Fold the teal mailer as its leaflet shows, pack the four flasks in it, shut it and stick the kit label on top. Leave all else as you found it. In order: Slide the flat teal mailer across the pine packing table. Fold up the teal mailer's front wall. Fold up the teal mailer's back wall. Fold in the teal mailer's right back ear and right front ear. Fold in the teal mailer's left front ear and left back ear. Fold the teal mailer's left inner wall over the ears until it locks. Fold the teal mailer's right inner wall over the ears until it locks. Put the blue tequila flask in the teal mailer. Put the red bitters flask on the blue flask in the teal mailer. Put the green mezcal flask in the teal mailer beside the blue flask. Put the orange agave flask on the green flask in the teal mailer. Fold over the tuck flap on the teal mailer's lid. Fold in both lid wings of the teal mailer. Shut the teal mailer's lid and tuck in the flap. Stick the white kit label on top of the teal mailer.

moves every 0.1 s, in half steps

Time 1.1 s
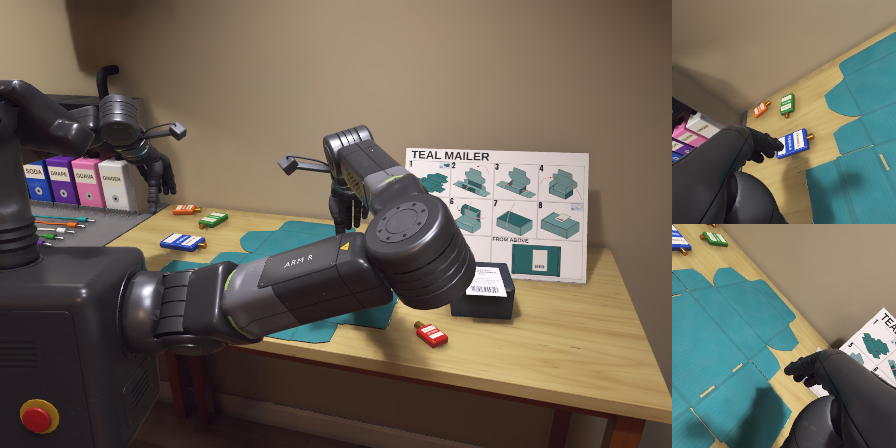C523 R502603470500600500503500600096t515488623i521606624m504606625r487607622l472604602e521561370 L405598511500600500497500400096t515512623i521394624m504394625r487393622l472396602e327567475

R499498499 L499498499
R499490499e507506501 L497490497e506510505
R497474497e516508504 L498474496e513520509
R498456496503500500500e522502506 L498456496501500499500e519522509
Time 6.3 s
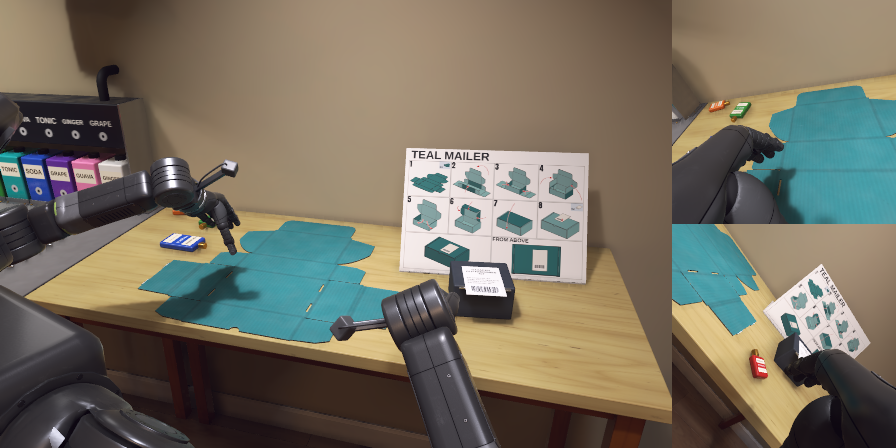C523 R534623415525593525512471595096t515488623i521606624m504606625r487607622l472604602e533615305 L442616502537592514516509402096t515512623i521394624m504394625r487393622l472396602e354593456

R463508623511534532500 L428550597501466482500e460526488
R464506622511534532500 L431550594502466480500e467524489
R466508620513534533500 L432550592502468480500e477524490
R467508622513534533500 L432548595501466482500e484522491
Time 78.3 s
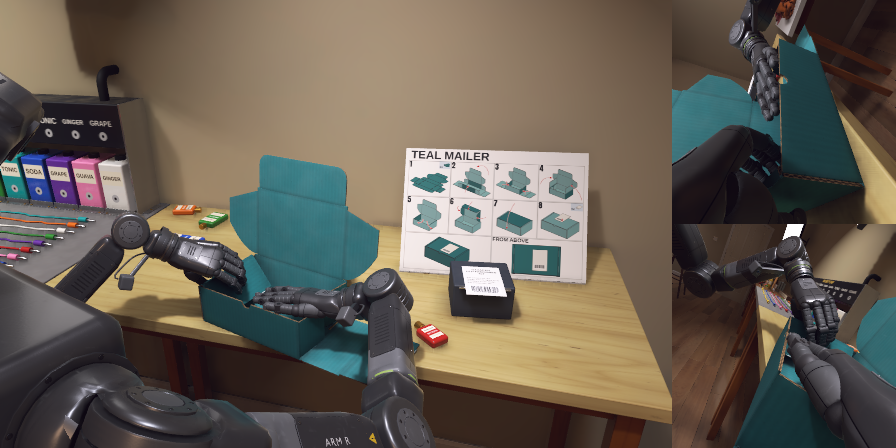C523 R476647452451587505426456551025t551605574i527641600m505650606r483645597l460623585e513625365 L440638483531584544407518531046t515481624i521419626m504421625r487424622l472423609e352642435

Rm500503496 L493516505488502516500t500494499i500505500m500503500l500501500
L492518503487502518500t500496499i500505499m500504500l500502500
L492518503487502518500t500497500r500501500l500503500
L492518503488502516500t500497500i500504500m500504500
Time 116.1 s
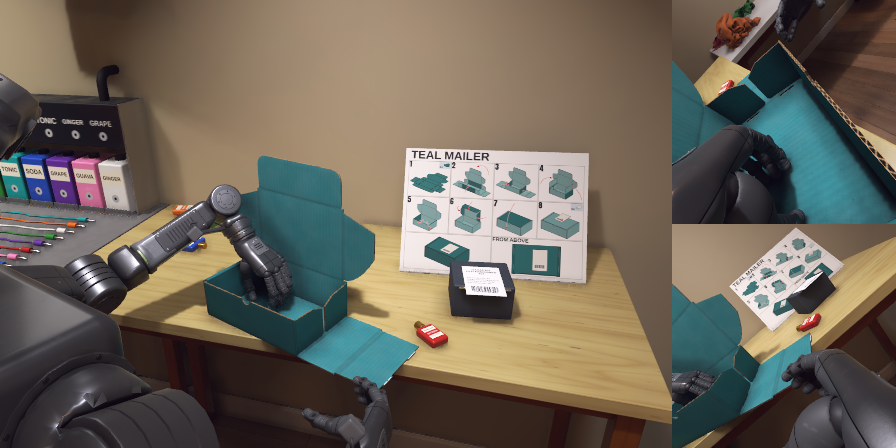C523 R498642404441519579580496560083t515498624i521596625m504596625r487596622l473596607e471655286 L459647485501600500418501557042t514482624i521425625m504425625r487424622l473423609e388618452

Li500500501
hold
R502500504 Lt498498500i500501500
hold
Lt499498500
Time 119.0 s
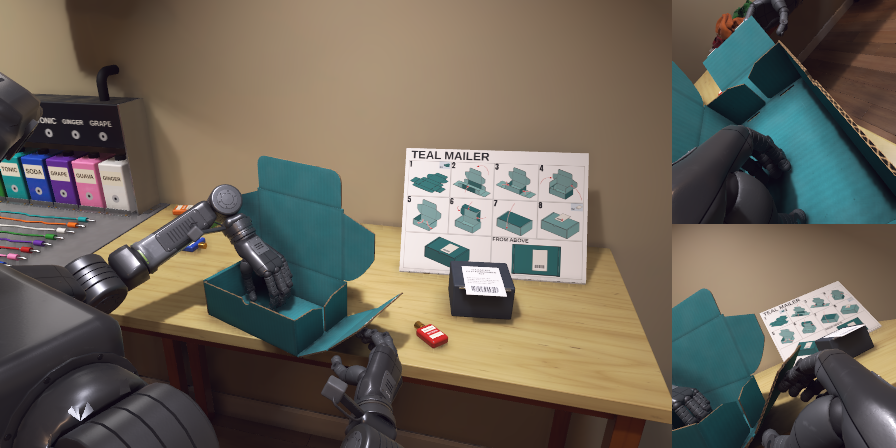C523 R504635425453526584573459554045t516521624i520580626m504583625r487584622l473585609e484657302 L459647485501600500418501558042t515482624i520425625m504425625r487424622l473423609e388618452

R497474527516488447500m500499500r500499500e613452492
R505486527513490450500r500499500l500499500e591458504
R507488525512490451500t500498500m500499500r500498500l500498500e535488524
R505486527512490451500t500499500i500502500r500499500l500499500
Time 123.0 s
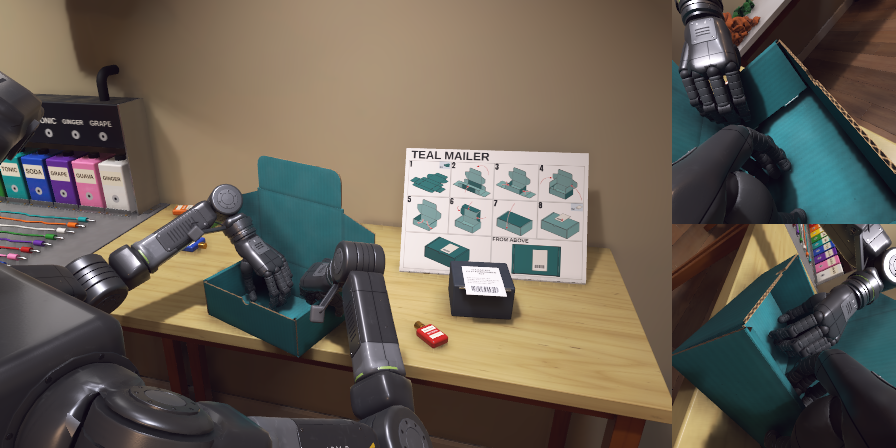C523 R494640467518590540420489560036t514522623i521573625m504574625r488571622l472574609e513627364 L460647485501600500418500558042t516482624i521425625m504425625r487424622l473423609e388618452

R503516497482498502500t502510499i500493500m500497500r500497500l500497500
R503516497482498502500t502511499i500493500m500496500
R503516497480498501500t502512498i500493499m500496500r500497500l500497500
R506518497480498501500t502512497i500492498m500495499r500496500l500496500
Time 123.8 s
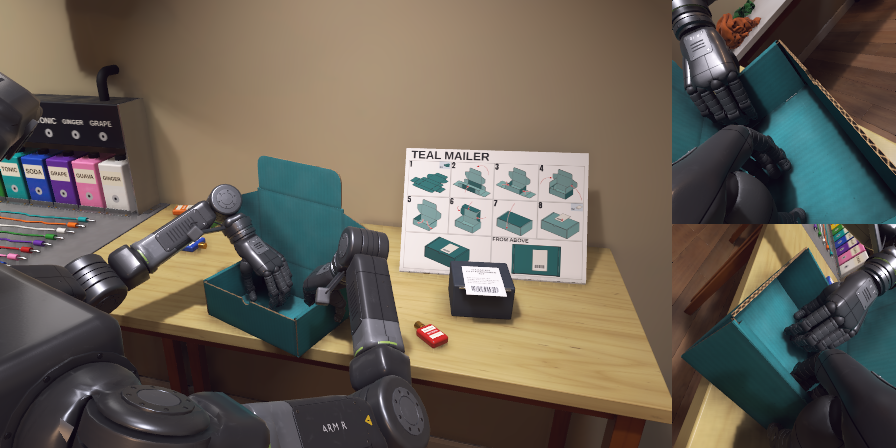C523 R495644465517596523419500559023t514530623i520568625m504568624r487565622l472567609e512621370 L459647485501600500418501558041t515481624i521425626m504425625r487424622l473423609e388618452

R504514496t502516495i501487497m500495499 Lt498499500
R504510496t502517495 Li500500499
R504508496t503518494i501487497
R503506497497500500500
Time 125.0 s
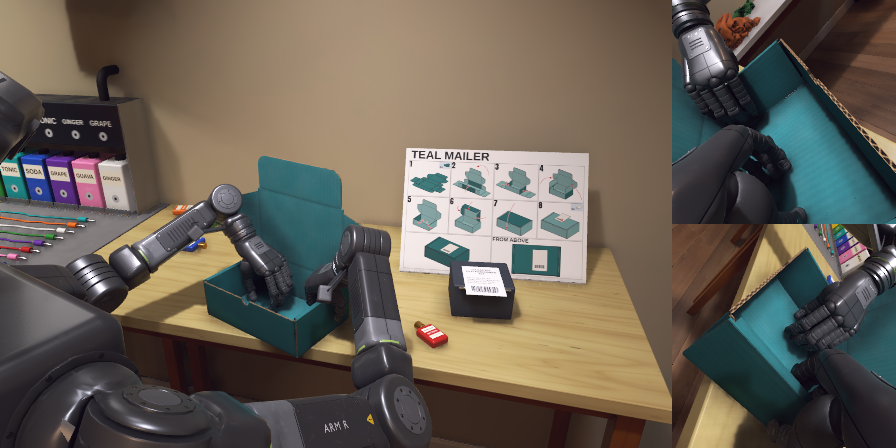C523 R496643464516596522419500559015t515534623i522564625m504563624r488562621l472564609e513621370 L460647485501600500418501558041t516481624i521425626m505425625r487424622l473423609e388618452

Rt502529488i498480493m500490497r500497499l500497500
Rt502529487i498481493m500491497r500497499
R496494502t502529486i499482493m500491497r500498500l500497500 Li500499500
Rt503528487i500484494m500493498l500497500 Lt497500500
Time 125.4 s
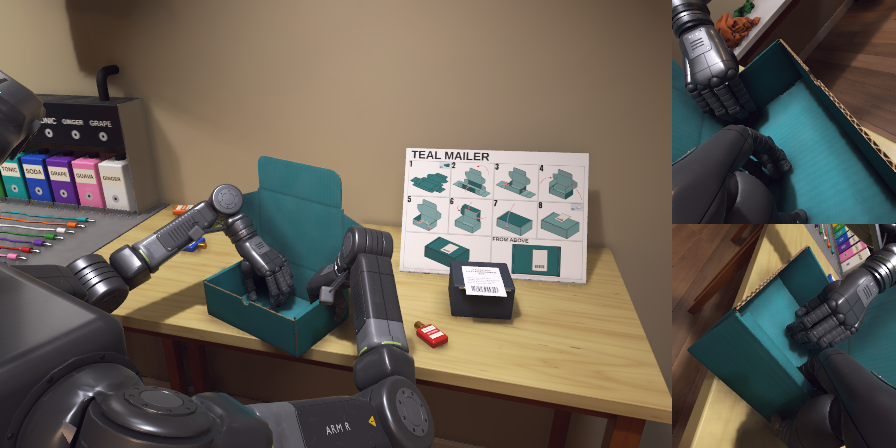C523 R497643464517596522420501559004t514539622i520557623m504558623r488559620l472560609e513621370 L460647485501600500418500558042t516482625i521426625m505425625r487424622l473423609e388618452

R494494503504500498500t502525489i500487495m500494498
R494496503515500489500t501519492i500490497m500496499 Li500498500
R493500502525500482500t500515494i500493497m500497499
R493502502532498477500t500511496i500494498
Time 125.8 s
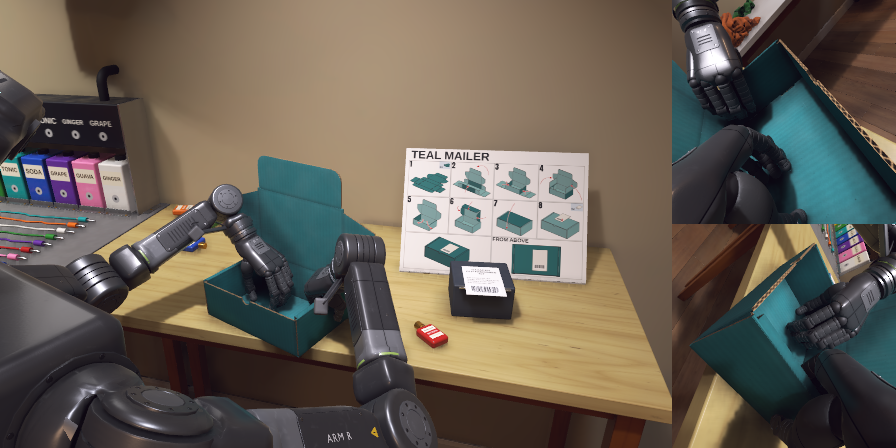C523 R497643464525591532420501560005t514538623i521557624m504558624r488559620l472559609e514623366 L460647485501600500418500558042t516482624i521425625m505425625r487424622l473423609e388618452

R493506502534498477500t499509497m500498499r500501501 Lt497500500
R494508503534498477500t499508497i500496499
R497508503530500479500t499508497i500497499m500499499
R499510504518500486500t499507498i500498500r500499500
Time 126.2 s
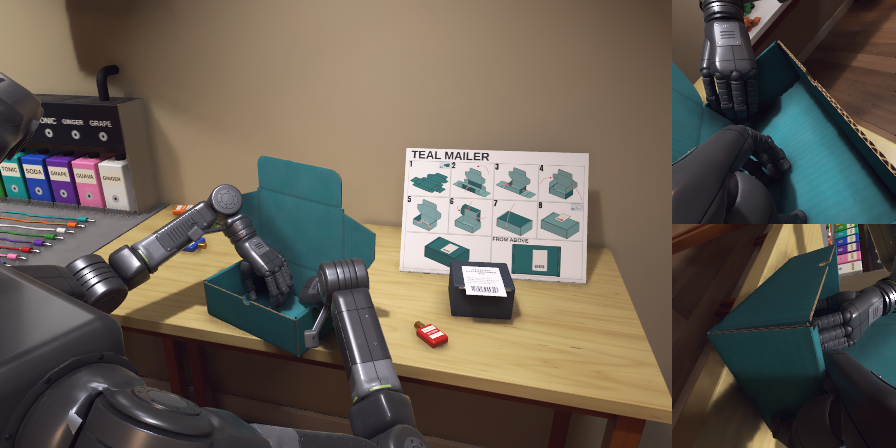C523 R497644465538578550420500560006t514537623i521557624m504558624r488560621l472559609e514630358 L460647485501600500418501558043t515482624i521425625m505425625r487424622l473423609e388618452

R500512506t500505499i500499500r500499500 Lt498499501
R503516506t500502500i500499500m500500501r499500500 Li501499500
R505520507t500500499i500500499m500501501r500501500l500501500
R506524505t500499500i500501500m500502501r500503500l500502500 Li500501500
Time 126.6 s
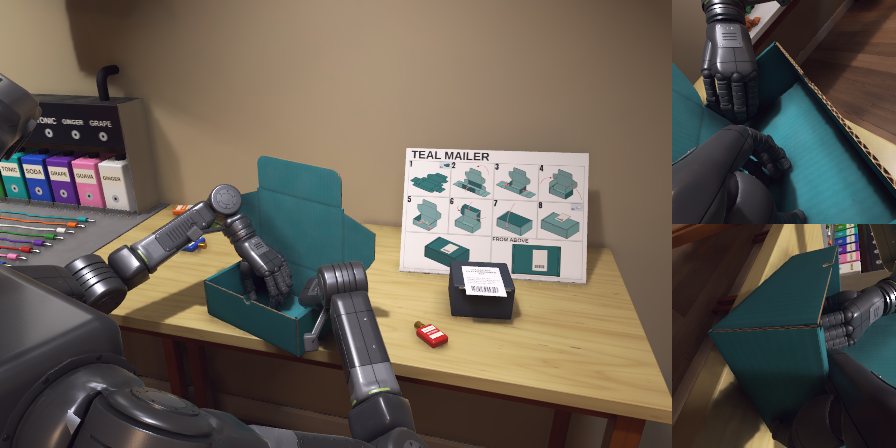C523 R497644465538577551420500559008t514535623i521557624m504558624r488560621l472559609e514631358 L459647485501600501418501558042t514482625i522424625m505425625r487424622l473423609e388618452

R506526505i500502500m500502500 Lt499499500
R507530504l500502500
R507532504l500501500
Rt501501499i500499500
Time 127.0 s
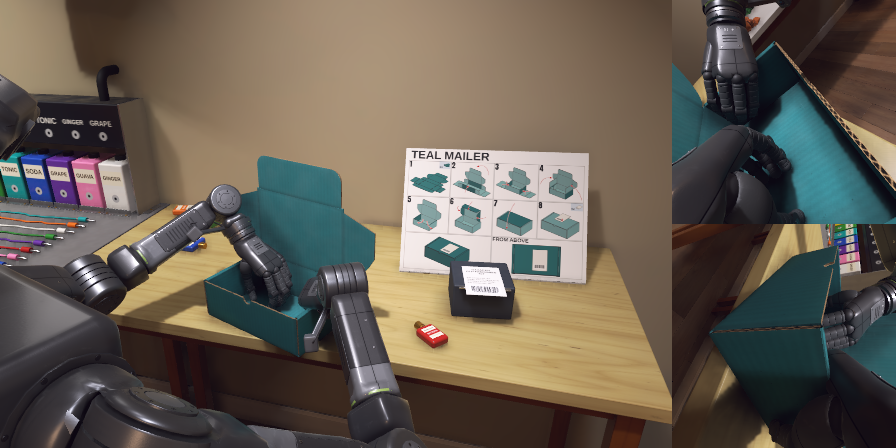C523 R497645465537578551419499559011t513533624i521559624m504560624r488563621l472561609e514631358 L459647485501600501418500558041t514481624i521425625m505425625r487424622l473423609e388618452

Ri500499500 Lt501500500
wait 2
R509528502t502499500i500504501m500501501l500501500 L500516503
R509524502t502500501i500503501r500495500l500498500 L500496503496498499500
R506520503t502504499i499500500m500500501r500494500 L500468503497496500500t502500501
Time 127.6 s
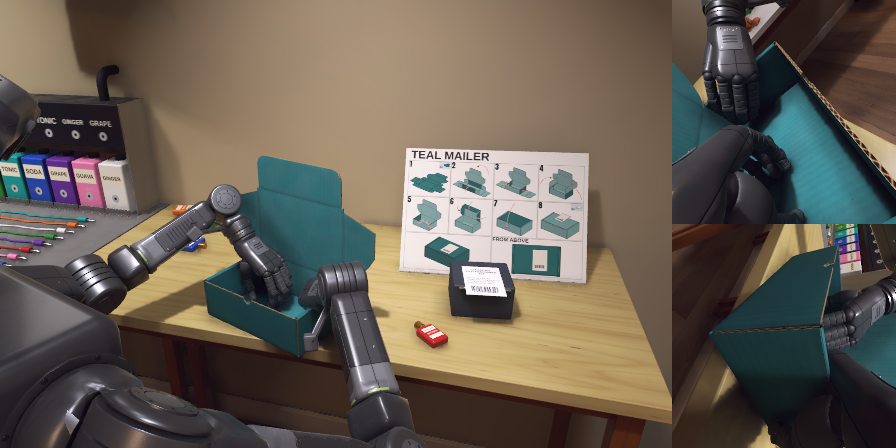C523 R496645465537578550420500559013t515532623i521561625m504561625r488562621l472561609e514631358 L459647485501600500418501557041t514481624i521425625m505425625r487424622l473423609e388618452

R506514503t501509498i500496499m500498499r500496500l500499500 L500430503
R504510501t501508498i500496499r500498500l501498500 L499404501500498497500i500499500
R501504499t501510497i500496499m500498499 L489398501501494496500
R499502499t501510497 L473408500503486494500t499502499i500498500m499498500r500498500l500498500
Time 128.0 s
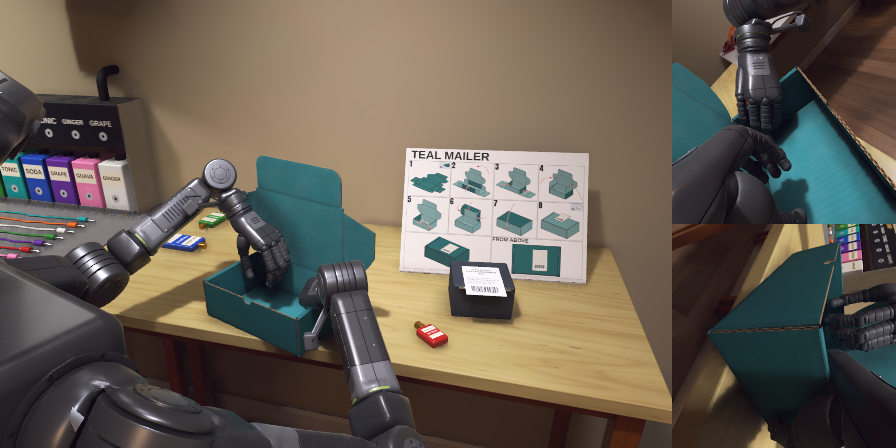C523 R497645465538578550420500560009t516535623i521557624m504559624r488558621l472559610e514631358 L459633485502600499417502556042t516481625i521425625m505425625r487424622l473423609e388613455

R499502499r500499500 L442428501505470491500
R499502501504498498500t500510497i500496499m500498500r500498499l500499500 L412450501509454487500
R501502517504494498500r500497499 L394466500512444484500t500503500i500498500m500498500r500498500l500498500
R504502537504488498500i500495499 L390470499513442482500i500497500m500497500r500497500l500497500
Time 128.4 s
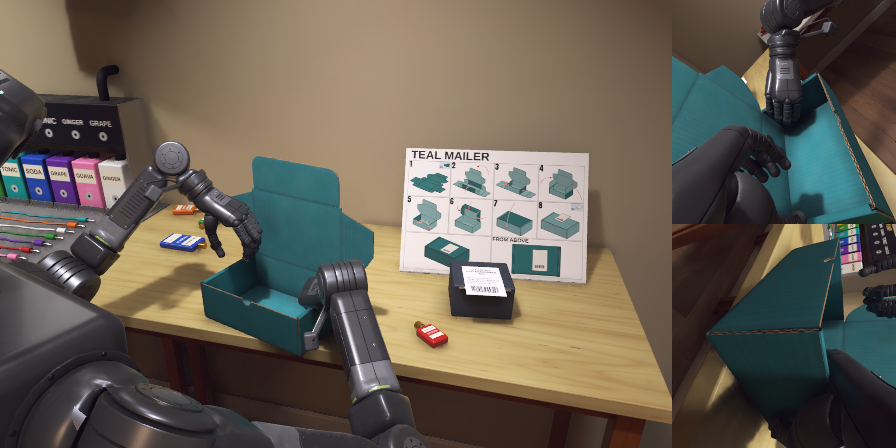C523 R497645467537577551419501558006t516536623i521557624m504558625r488558622l473558610e514630359 L443618486510599508404507529046t515484624i521423625m504423625r487422621l473420609e370619455

R506502565503478500500t500510497m500498499l500498499 L388472501515440481500t500503500i500497500r500497500l500497500
R505502586501472499500 L400474500513444482500e401538461
R506502595503470497500t500511496m500498499 L435482500508464491500
R505502592504470498500i499495498l501500500 L476492497
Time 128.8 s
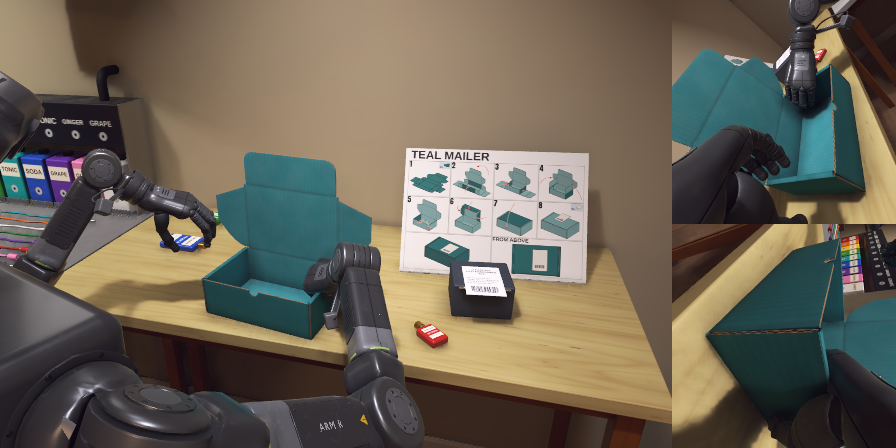C523 R497645480529578556411501545006t516536623i521556624m504557624r487557622l473557609e509621373 L424613487516596521402517495051t515486624i521420625m504420625r487420621l473418609e350626448

R505502575504476501500 L500498497
R503502557503482500500t500510498i500496499l500500501
R499502531503490500500t500504499i500498500m500499500r500499500l500499500
Rt501500500i500501500m500501500r500501500l499500500
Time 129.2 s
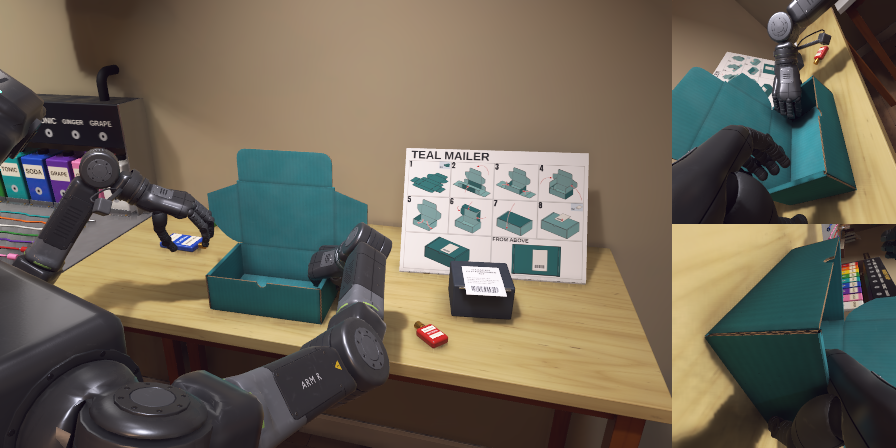C523 R497645495519578560405501530006t515536624i521556625m504557624r487557622l473557610e500609386 L423613487515596522402517493051t515486624i521420625m504420625r487419621l473418609e350626448

Rt500499500i500502500l499502500
Rt500499500i500503500m500502500r500502500l500502500
Rt500498499i500503500m500503500r500503500l500503499
Rt500497499i500503500m500504500r500504500l500503499
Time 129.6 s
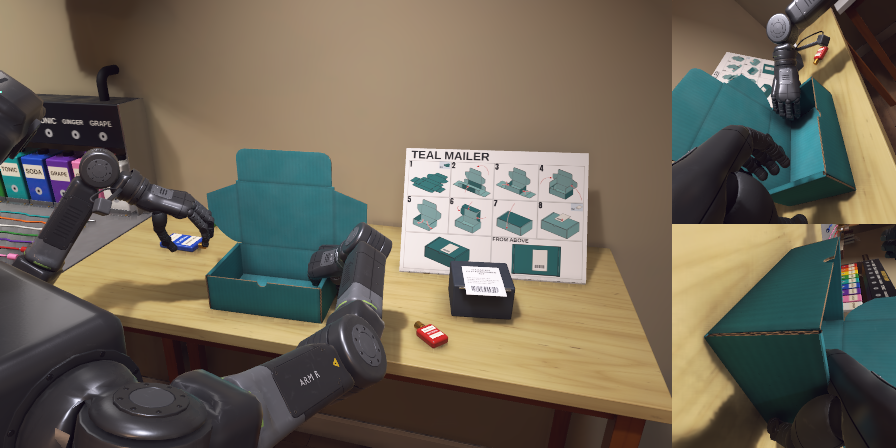C523 R497645496519577560405500530010t515534624i521558625m504559624r487559622l472559610e500609386 L423613487515596522402517493051t515486624i521420625m504420625r487419621l473418609e350626448

L500498497501500499500
Ri500503500m500503500r500504500l500504500
Rt500498501i500503501m500502501r500504500l500506501
Rt500497501i500505501m500503501r500504500l500507501
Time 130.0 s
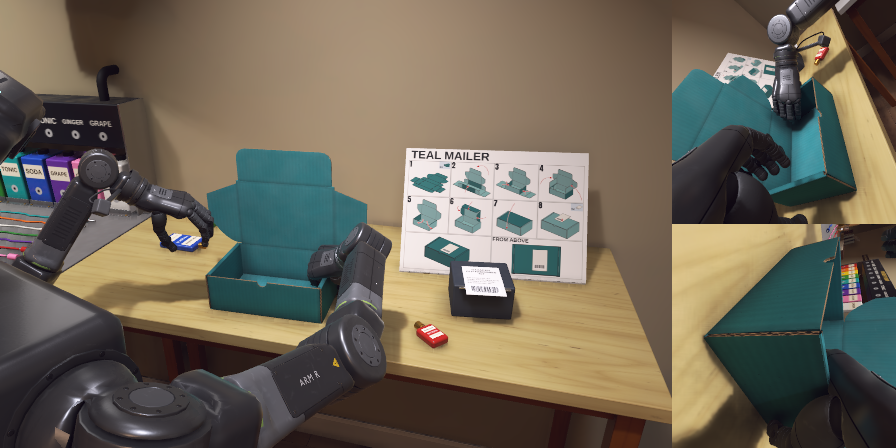C523 R497645496519577560405500530016t515531623i521562625m504563624r487563622l472563609e500609386 L423613487516596522402518493051t515486624i521420625m504420625r487419621l473418609e350627448

R501488496t500494501i500506501m500506501r500505500l500507500
R501468496t500498501i500503500m500502500r500502500l500502500
R501446487t500493501i500506500m500506500r500506500l500506500
R498430476t500499500i500501500m500501500r500501500l500501500
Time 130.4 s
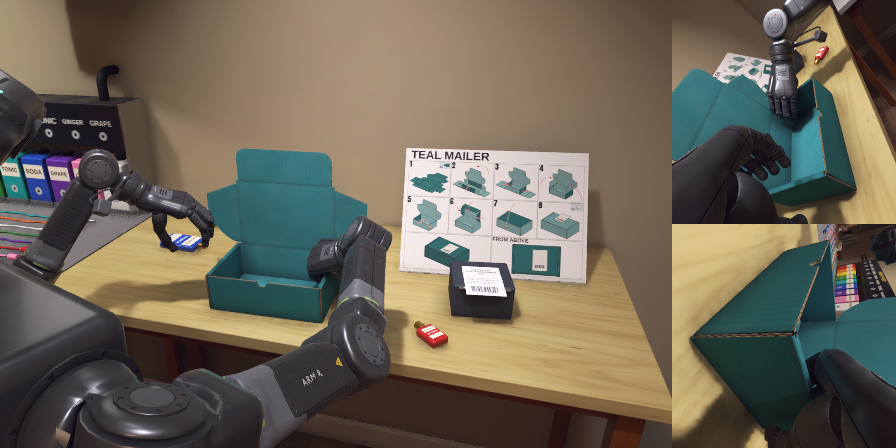C523 R497639495519577561405500530027t515526625i521568625m504568625r487569622l472570609e502609386 L423613487516596522402518493051t515486624i521420625m504420625r487419621l473418609e350627448

R496420463501500499500t500494500i500506500m500506500r500506500l500506500
R493416461t500492500i500508500m500508500r500508500l500508500
R494440471
R499474486
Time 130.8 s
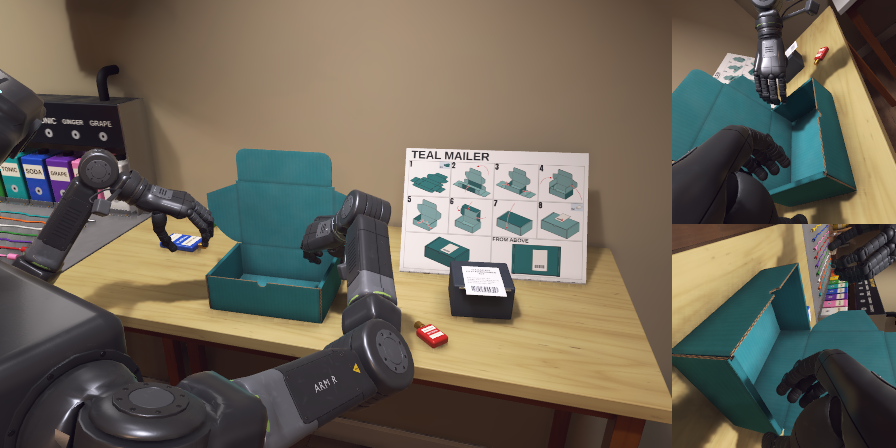C523 R496625489520576561405501530040t515519625i521575626m504575625r487576622l472578610e508608381 L423613487516596522402518493051t515486624i521420625m504420625r487419621l473418609e350627448

R501496496
hold
hold
hold
hold
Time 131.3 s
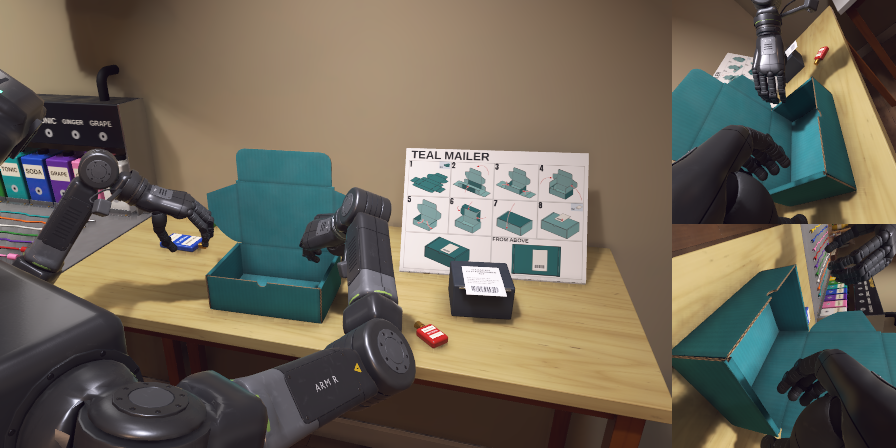C523 R496624488520577561405501530046t515516625i521577626m504577625r487578622l472580609e509608381 L423613487516596522402518493051t515486624i521420625m504420625r487419621l473418609e350627448

R500496494
R500496492
hold
hold
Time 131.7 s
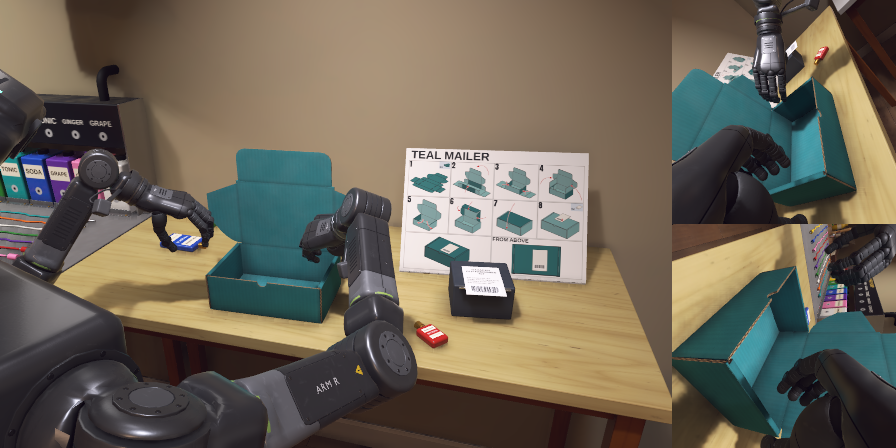C523 R496624488520577561405501530046t515516625i521577626m504577625r487578622l472580609e509608381 L423613487516596522402518493051t515486624i521420625m504420625r487419621l473418609e350627448

R501496496
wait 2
R517488478500524508500t500499500i500501500m500501500l500501500 L479510532494474503500t500504500i500495500m500495500r500496500l500496500
R535480459498550517500t500498500i500502500m500502500r500501500 L459522568490448505500t500502500i500497500m500497500r500498500l500497500
R549482447500562521500l500501500 L449528586489438503500t500507500i500493500m500493500r500493500l500493499
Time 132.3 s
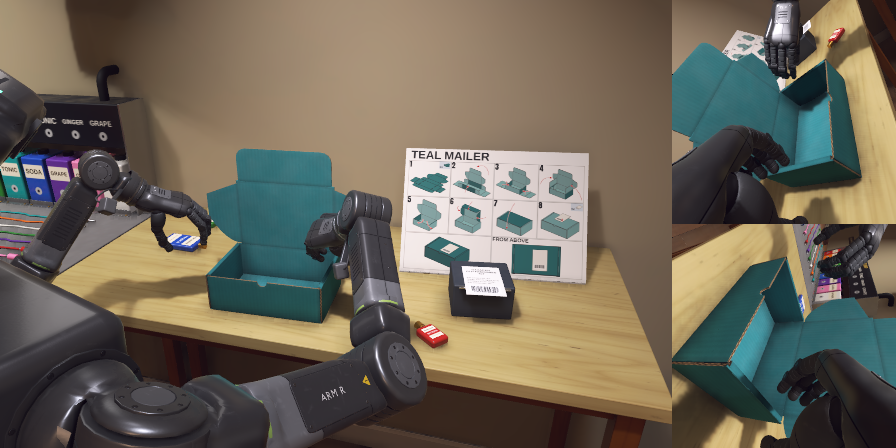C523 R499622484525578557411496545048t515516625i521578626m504578625r487579622l472581609e513611376 L419616494510597521404515476057t515489624i521417625m504417625r487417621l473414609e348626447

R551490447500564521500t500498500m500502500r500502500l500502500 L452528589490436505500t500502500i500499500m500499500r500498500l500499500
R554502447498564523500i500501500 L455528594490436505500t500507500i500494500m500494500r500493500l500497500
R554506447497562521500t500498500i500501500r500502500 L463526599489436506500t501502500i500499500m500498500r500498500
R554508447497562521500i500501500 L478524607489436506500t501507500i500493500m500493500r500493500l499494498
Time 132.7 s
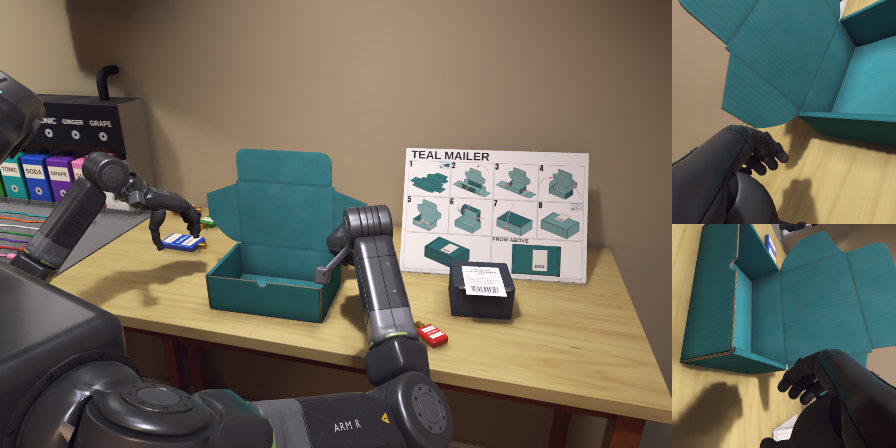C523 R511622472535584542441485579051t515514625i521580626m504580625r487580622l472583609e518618365 L409622513499599514424509435067t515494624i521412625m504412625r487411622l473410609e348624449

R556506448498562520500i500502500m500501500l500501500 L490522615492436506500t500509500i500492500m500492500r500492500l499492497
R557508447500564521500r500501500 L497522619492436506500t500508500i500492500
R557508447498564520500t500499500i500502500m500502500r500502500l500502500 L499520610492440506500
R557506447497564521500 L500510571496462504500l500498499
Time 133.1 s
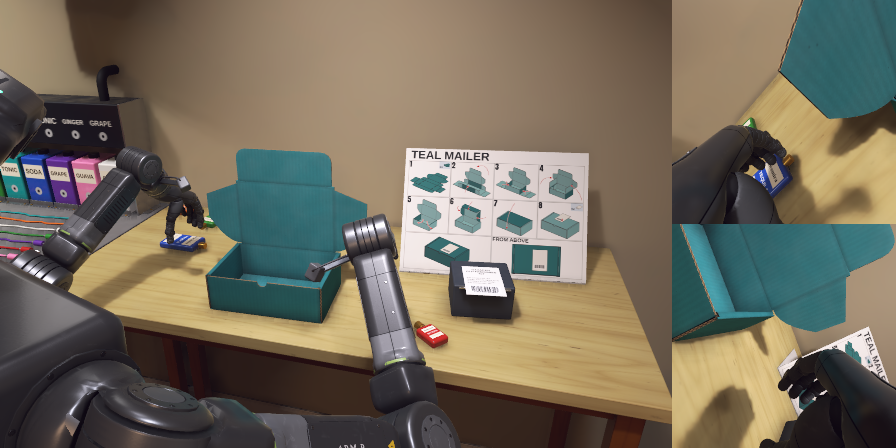C523 R521624463538589527478480596053t515513625i521581626m504581625r487581622l472584609e520623359 L407627534492600505455501411083t515502624i521404626m503405625r487404622l472403606e363615456

R554502447497562521500t500498500i500501500
R554502444498562520500i500501500 L499496501
R556502445498562520500t500498500i500501500m500501500r500501500l500501500 L498496496503500500500
R559504448498562520500
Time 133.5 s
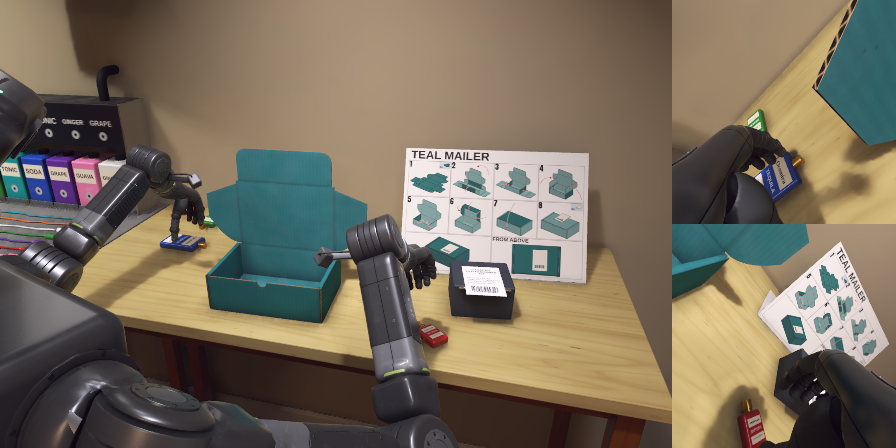C523 R534625450530595507530483594056t515511625i521583626m504582625r487583622l472585609e520624357 L407628540490599503465499406084t515503624i521404625m503404625r487403622l472402606e365613457

R559506448497562521500
R559508448497562521500
R559508448497562521500e506490503
R558506445498562520500
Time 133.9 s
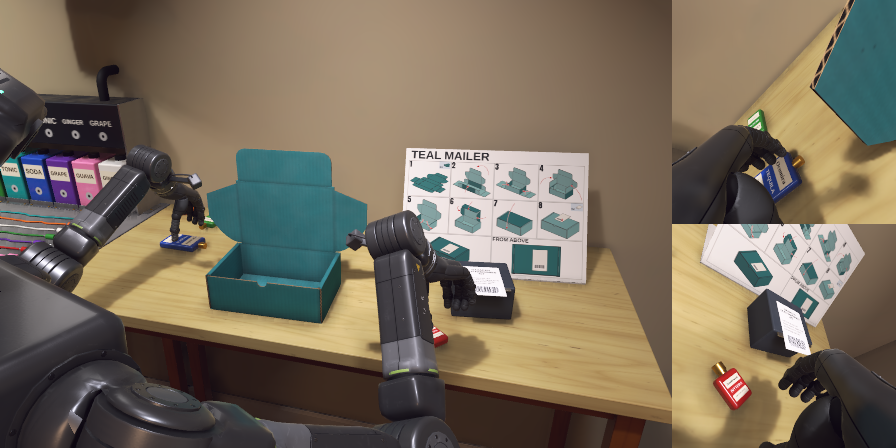C523 R545627439516599495570492571058t515510625i521583626m504583625r487584622l472586609e520624357 L407628540490599503465500406084t515503624i521404625m503404625r487403622l472402606e365614457

R557504447497558519500
R535502464498538511500
R512500487
hold
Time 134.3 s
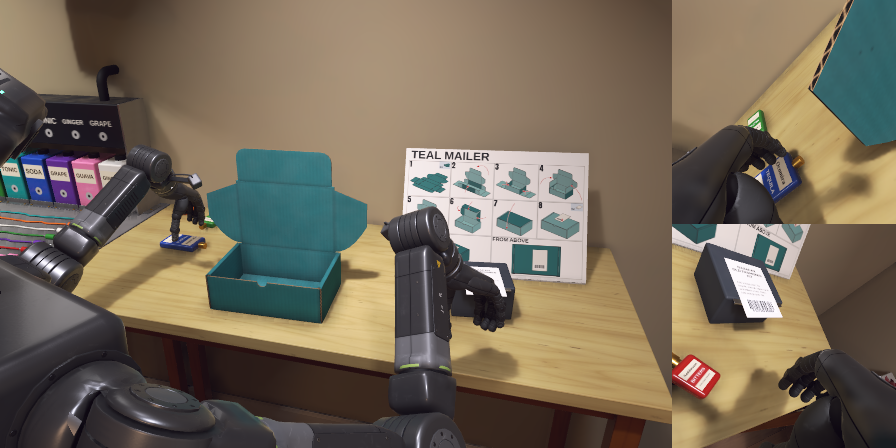C523 R553628431504600491588500548058t515510625i521583626m504583625r487584622l472586609e521622358 L407628540490599503465500406084t515503624i521404625m503404625r487403622l472402606e365614457

hold
hold
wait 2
L500496500
hold
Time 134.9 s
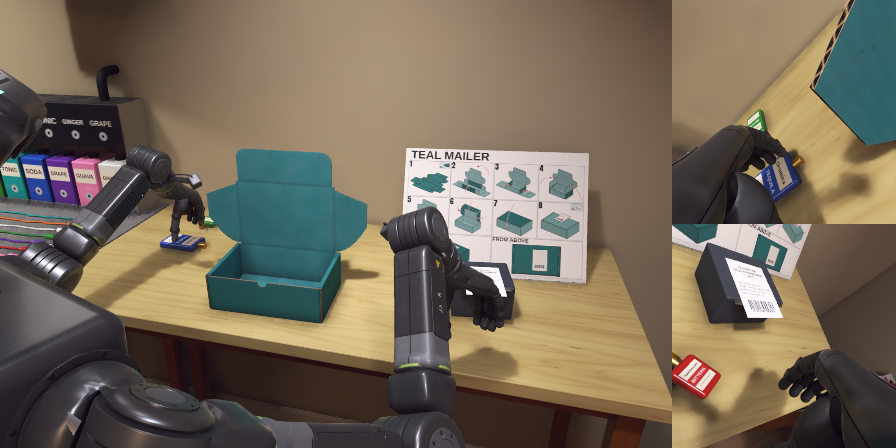C523 R553628432505599491587500549058t515510625i521583626m504583625r487584622l472586609e521622358 L407628541490599503465500406084t515503624i521404625m503404625r487403622l472402606e365614457

hold
hold
B502504500
B508515501
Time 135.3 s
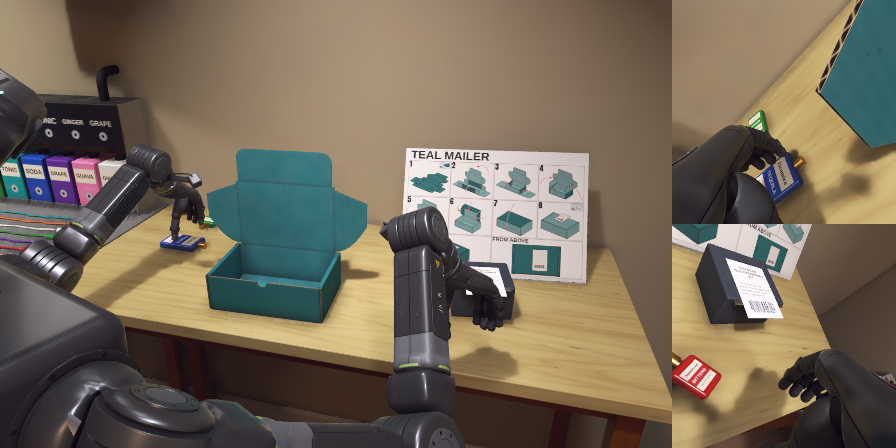C523 R552628432505600491587500549058t515510625i521583626m504583625r487584622l472586609e520622358 L407627541490599504465500406084t515503624i521404625m503404625r487403622l472402606e365613458

L499500501 B516528502
B521536503
B521538503
B517531503
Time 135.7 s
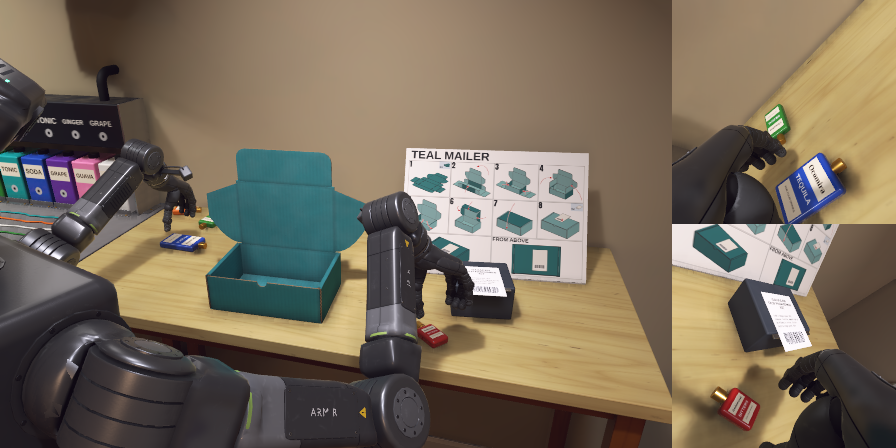C523 R543629451505599490587500550058t515510625i521583626m504583625r487584622l472586609e513622374 L396629559490599503466499406084t515503624i521404625m503404625r487403622l472402606e357613472

B509517501
hold
hold
hold
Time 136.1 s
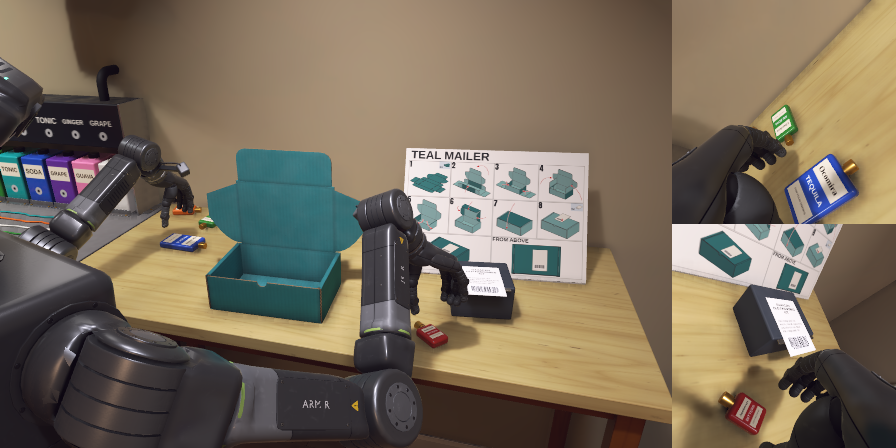C523 R543628450505600491587500550058t515510625i521583626m504583625r487584622l472586609e511623377 L396627558490599504466500406084t515503624i521404625m503404625r487403622l472402606e354614476

hold
hold
hold
hold
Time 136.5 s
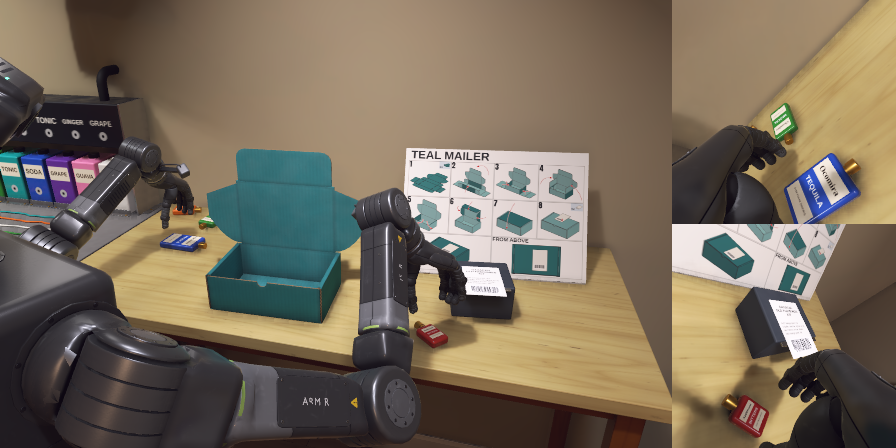C523 R542628453505599491587500550058t515510625i521583626m504583625r487584622l472586609e511622378 L395628560490599503466499406084t515503624i521404625m503404625r487403622l472402606e354613476

hold
hold
hold
R506530505 L505530507500498500500
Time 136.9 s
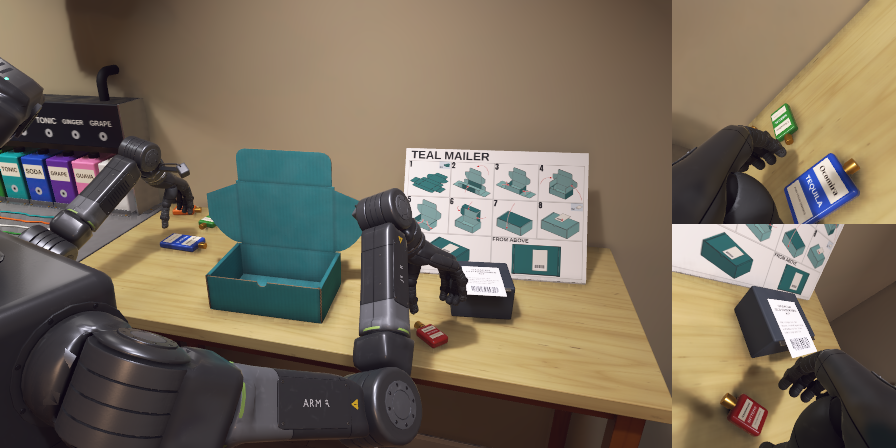C523 R542628452505599491587500550058t515510625i521583626m504583625r487584622l472586609e511622378 L395628560490599503466500406084t515503624i521404625m503404625r487403622l472402606e354613476

R509560511 L509560514
R509570511 L510572512500498500500
R507560507 L508560510
R504550501 L503550503
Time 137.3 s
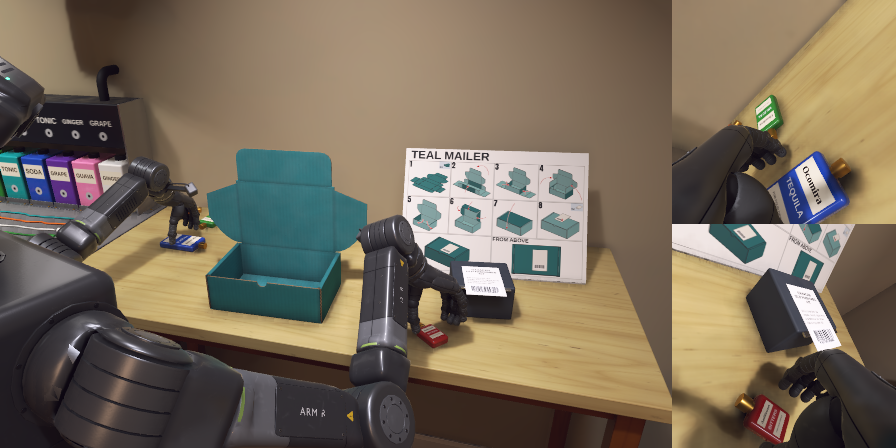C523 R544642454505599491587500550058t515510625i521583626m504583625r487584622l472586609e508627376 L397642563490599503467499405084t515503624i521404625m503404625r487403622l472402606e356617474

R501542499t500503500i500497500m500497500r500497500l500498500 L500540497t500496500i500502500m501503500r500503500
R499522499t500508500i500492500m500492500r500492500l500493500 L500524497t500491500i500508500m501509500r500508500l500505502
R499506499500498500500t500512500i500488500m500488500r500488500l500489500 Lt500487500i500512500m500512500r500512500l500508503
Rt500511500i500488500m500488500r500488500l500490500 Lt500488500i500511500m500512500r500512500l500508503
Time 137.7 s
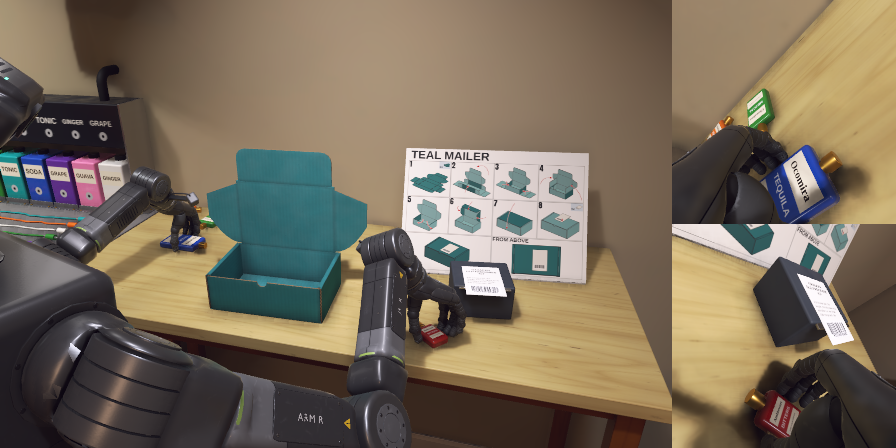C523 R544647454505599491587500550044t515517625i521576626m504576625r487576622l472579610e507629375 L397647563490599503467500405069t515495624i521411625m504412625r487411622l472407608e356619473

Rt500510500i500494500m500495500r500495500l500490500 L500496497500498500500t500501500i500510500m500505500r500505500l500509502
Rt500500499i500499500m501500500r500494500l500495500 Lt499500500i500499500m500501500r501500500l500508501
Rt501509498i500496499m501499499r500498499l500495500 Lt500490500i500502500m500501500r501500500
Rt501517496i500491498m500496499r500497499 Lt501479499i500504500m500502500r500502500
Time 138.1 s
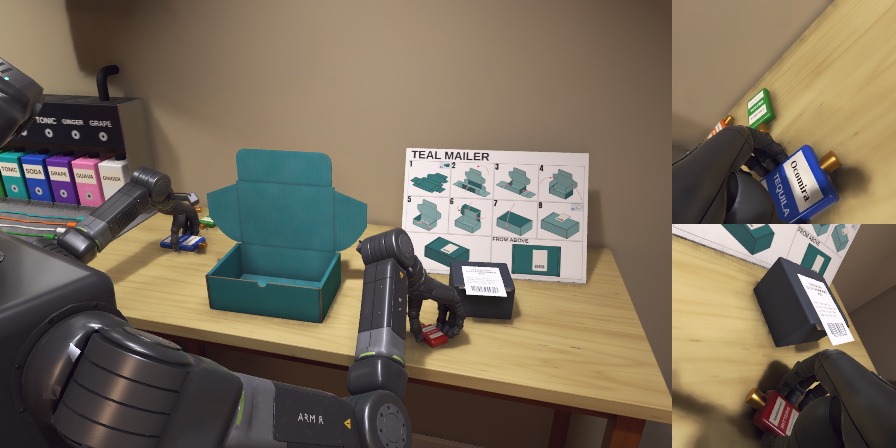C523 R544647454505599491586500550037t516520624i521571626m504572625r487570622l472569610e507629375 L397647563490599503468500405063t515493624i521415626m504415625r488415622l472417610e356619473

Rt501523494i499489497m500495498r501497499 Lt502475497i500510499m500505499
Rt500521495r501498500 Lt501478498m500506499r500503500
R500498497t500522494i499487497m500493498l500498500 Lt500478497i499513499m500509498r500504500l500501500
Rt500521495i500486497r500497499
